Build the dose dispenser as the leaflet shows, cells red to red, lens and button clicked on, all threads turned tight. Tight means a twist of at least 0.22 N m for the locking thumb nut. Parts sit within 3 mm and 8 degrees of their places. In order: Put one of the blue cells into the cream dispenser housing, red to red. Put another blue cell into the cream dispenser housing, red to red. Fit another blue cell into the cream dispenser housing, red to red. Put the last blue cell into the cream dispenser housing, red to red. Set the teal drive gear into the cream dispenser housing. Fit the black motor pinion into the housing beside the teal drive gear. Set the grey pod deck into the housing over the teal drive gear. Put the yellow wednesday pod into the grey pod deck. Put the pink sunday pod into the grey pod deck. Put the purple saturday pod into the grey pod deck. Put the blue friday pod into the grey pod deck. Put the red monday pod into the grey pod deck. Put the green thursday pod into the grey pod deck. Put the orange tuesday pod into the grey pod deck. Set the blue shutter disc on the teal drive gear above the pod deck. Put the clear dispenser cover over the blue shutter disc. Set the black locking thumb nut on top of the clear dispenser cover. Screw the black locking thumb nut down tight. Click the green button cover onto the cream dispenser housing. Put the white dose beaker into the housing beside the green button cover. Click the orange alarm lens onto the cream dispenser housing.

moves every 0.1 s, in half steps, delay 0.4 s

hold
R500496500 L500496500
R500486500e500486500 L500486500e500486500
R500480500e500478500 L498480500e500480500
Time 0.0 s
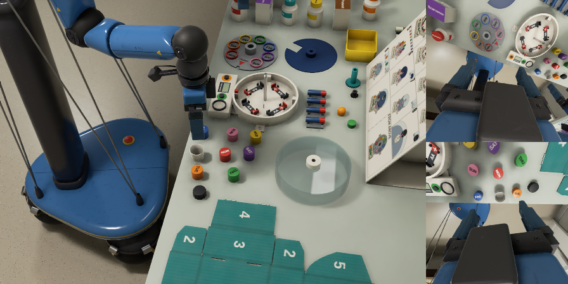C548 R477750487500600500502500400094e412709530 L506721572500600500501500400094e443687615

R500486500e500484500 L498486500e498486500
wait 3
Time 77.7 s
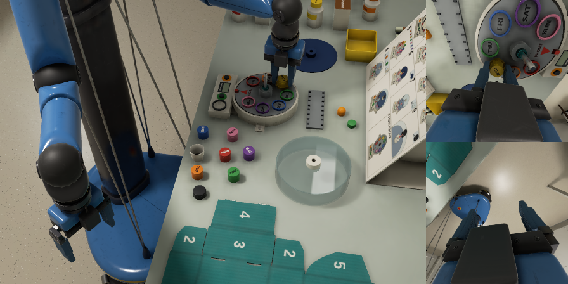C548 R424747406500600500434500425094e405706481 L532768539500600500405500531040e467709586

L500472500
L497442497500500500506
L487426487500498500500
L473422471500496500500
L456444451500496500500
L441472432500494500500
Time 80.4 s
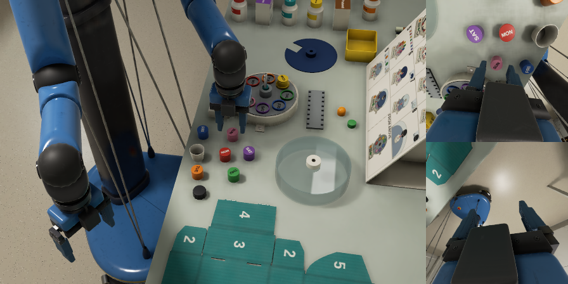C548 R424747406500600500434500425094e404706481 L497773500500600500402500519046e472709576

L500500500500500500478
hold
hold
hold
hold
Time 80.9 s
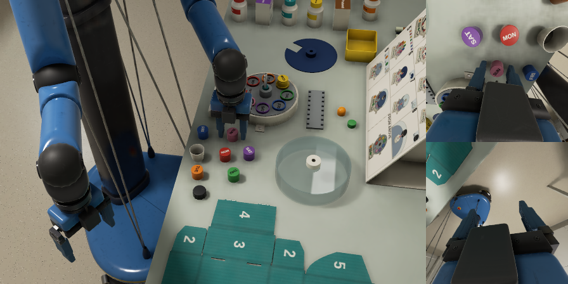C548 R424747406500600500434500425094e405706481 L497777500500600500402500519046e472709576

hold
hold
hold
L500474500500500500495
L500448500
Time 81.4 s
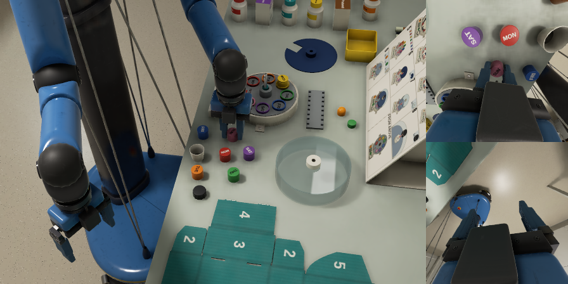C548 R424747406500600500434500425094e405706481 L497777500500600500402500519027e472709576

L499428502
L499416502
L504412509
L511416520
L521436544
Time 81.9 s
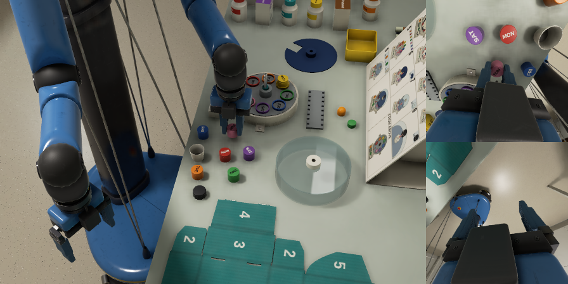C548 R424747406500600500434500425094e405706481 L497769500500600499402500519027e472709577

L530460567
L537490580
L537514578
L529536561
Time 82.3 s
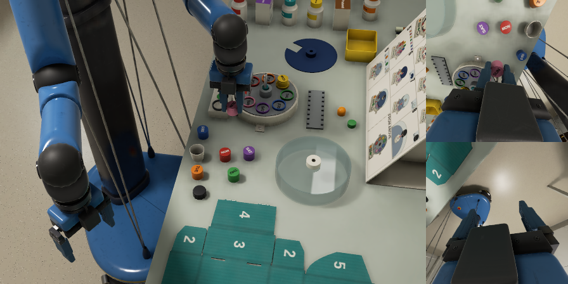C548 R424747406500600500434500425094e404706481 L498750503500600499402500519027e472709579

L517552539
L508552519
L503542503
L500524500
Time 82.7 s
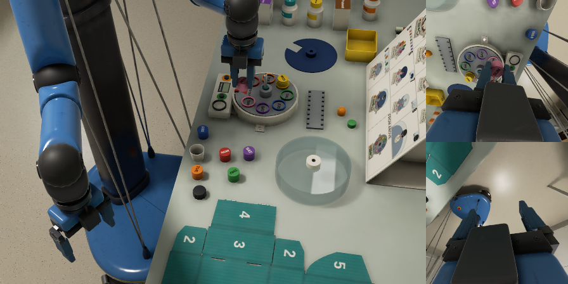C548 R424747406500600500434500425094e405706481 L506750520500600499402500519027e467709589

hold
L500500502
hold
L500502500
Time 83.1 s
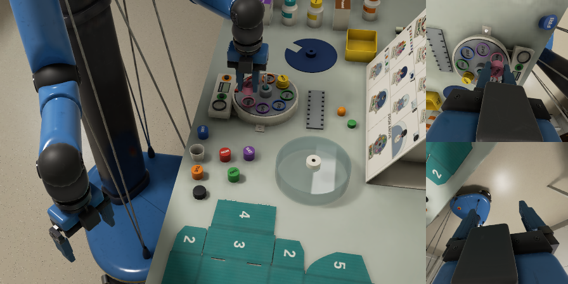C548 R424747406500600500434500425094e404706481 L508760523500600500402500519027e465709591

L500516500
L500528500
L500524500
L500516500
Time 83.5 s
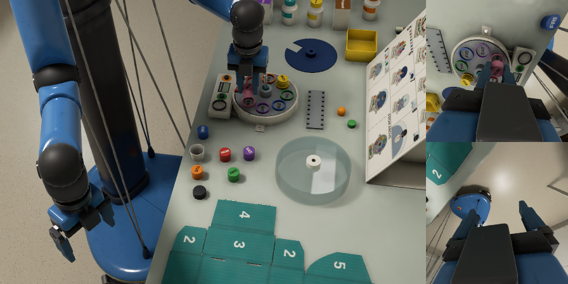C548 R424747406500600500434500425094e405706481 L508760523500600500402500519027e465709591

L500512500
L500510500
L500508500
L500508500
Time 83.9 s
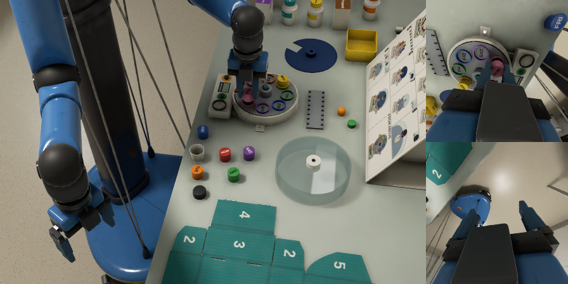C548 R424747406500600500434500425094e405706481 L508765523500600500402500519027e465709591

L500506500
L500504500
L500502500
hold
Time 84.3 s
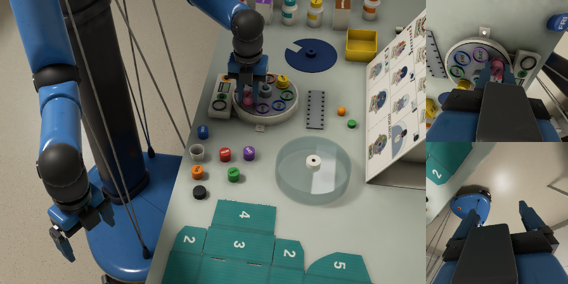C548 R424747406500600500434500425094e405706481 L508767523500600500402500519027e465709591

hold
L498500500500500500513
hold
hold
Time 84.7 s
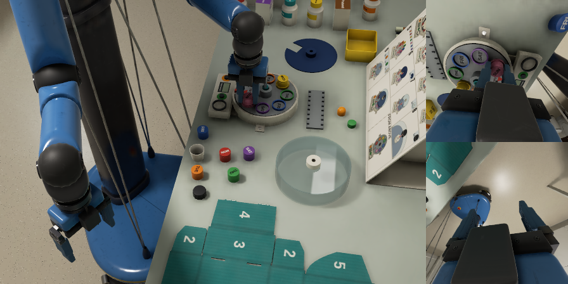C548 R424747406500600500434500425094e405706481 L508768523500600500402500519027e465709591

hold
hold
hold
hold
hold
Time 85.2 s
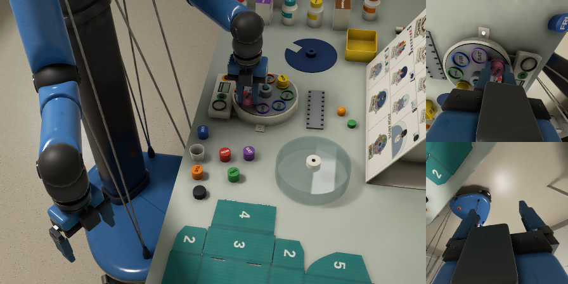C548 R424747406500600500434500425094e405706481 L508769523500600500402500519040e465709591

L500472500500498500500
L501442498500496500507
L500426484500488500500
L498424466500480500500
L498444437500476500500
L497470410500474502500
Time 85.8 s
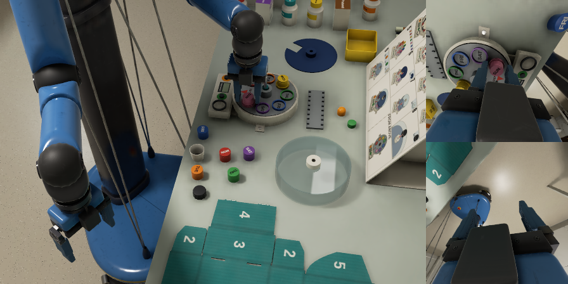C548 R424747406500600500434500425094e405706481 L508764523500600500402500518040e465709591

L497488398500474502500
L495500399500474500500
L494514403500474500500
L496530413500476500500
